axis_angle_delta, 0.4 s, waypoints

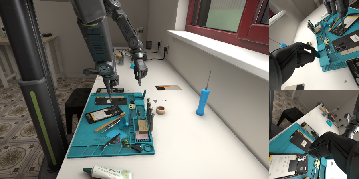R 249 -232 851, 2 2 -100, 27 96 3, 2, tips 12 31 105, 20 46 106, 5 47 106, -8 34 52, -18 34 47. L 421 -119 842, -6 0 -100, -13 99 1, 0, tips 28 -65 79, 24 -89 104, 5 -33 54, -8 -32 49, -18 -31 46. Base. Camera 189 -866 1180, 25 86 -45, 96 -26 2

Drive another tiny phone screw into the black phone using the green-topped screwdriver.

right position: -0.1 0.2 -0.1; rotation: 0.01 0.01 -1.00 19.9; gripper: 0.0; thumb: 0.1 0.5 -0.2; index: 0.0 -0.2 -0.1; middle: 0.0 -0.3 -0.1; ring: 0.0 0.0 0.0; little: 0.0 0.0 0.0
left position: 0.0 0.0 0.0; rotation: -0.90 0.44 0.06 0.1; thumb: 0.0 0.0 0.0; index: 0.0 -0.3 -0.2; middle: 0.0 0.0 0.0; ring: 0.0 0.0 0.0; little: 0.0 0.0 0.0
base: 0.0 0.0 0.0
